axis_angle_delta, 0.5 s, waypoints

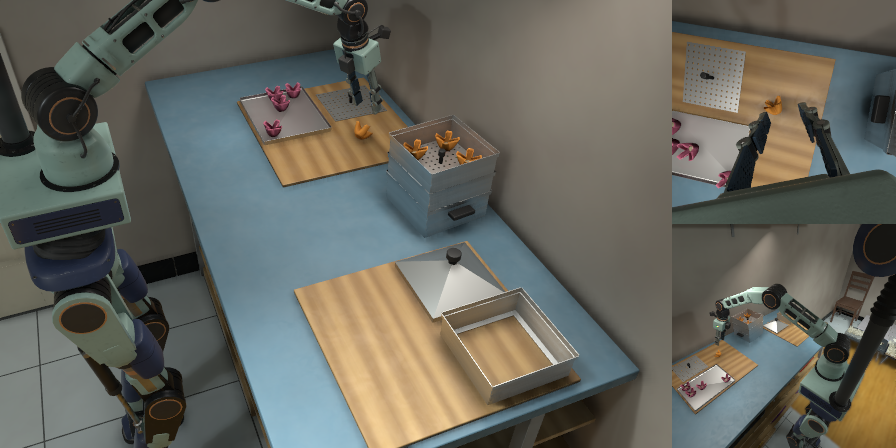R 726 175 990, 24 12 -96, 43 -90 0, 52. Base. Camera 118 -1148 1822, 28 71 -65, 93 -37 0

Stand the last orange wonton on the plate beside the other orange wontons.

position: 1.6 3.9 -5.8; rotation: 0.06 -0.11 0.99 6.7
base: 0.0 0.0 0.0
